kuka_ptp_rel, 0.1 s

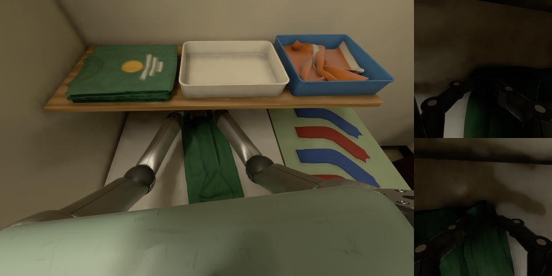R joints 29 -2 -21 65 9 -69 101, 708 -111 778, 43 -4 -90, 2 -100 5, 29, tips 0 -24 145, 23 102 129, 0 23 147, -23 101 131. L joints 30 -4 -25 63 6 -70 109, 699 73 770, 41 3 -91, 0 -100 -3, 14, tips 0 18 145, 23 -98 133, 0 -14 147, -23 -103 129. Torso joints 775. Base. Head -6 59. Camera 122 -8 1486, 51 -6 -86, -11 -99 0

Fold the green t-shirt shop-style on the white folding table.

R: GRIP(30.3)
L: PTP_REL {A1 0.49, A2 0.03, A3 -1.29, A4 -0.52, A5 0.68, A6 -0.25, A7 0.19}
L: GRIP(5.7)
L: SET_thumb({thumb_x 0.0, thumb_y -1.4, thumb_z 0.2})
L: SET_middle({middle_x 0.0, middle_y 1.8, middle_z 0.1})
